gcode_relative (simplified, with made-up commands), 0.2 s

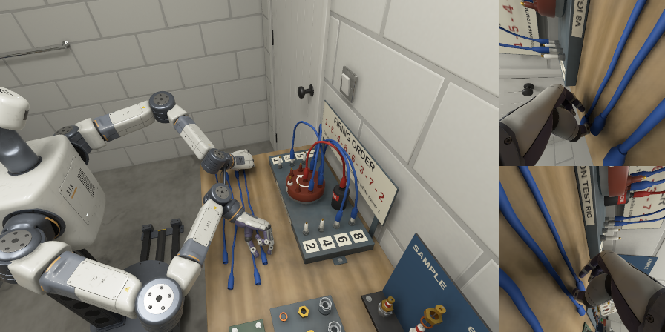R 621 -239 833, -4 -68 -73, 100 -6 0, 13, tips 15 27 124, 15 67 125, 7 43 74, -10 40 66, -22 40 59. L 656 169 834, 8 68 -73, -99 12 0, 13, tips 15 -27 124, 15 -67 126, 6 -44 74, -10 -41 65, -21 -40 59. Base. Camera 552 -660 1580, 11 74 -67, 97 -24 -10

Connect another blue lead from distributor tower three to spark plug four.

T1 G91 G1 X0.0 Y0.0 Z0.0 A0.0 B0.0 C0.0 S5.2
T1 M100 (thumb) 0.0 3.0 0.0
T1 M100 (index) 0.0 -2.4 0.0
T2 G91 G1 X0.0 Y0.0 Z0.0 A0.0 B0.0 C0.0 S5.4
T2 M100 (thumb) -0.1 -2.4 0.0
T2 M100 (index) 0.6 3.9 0.1
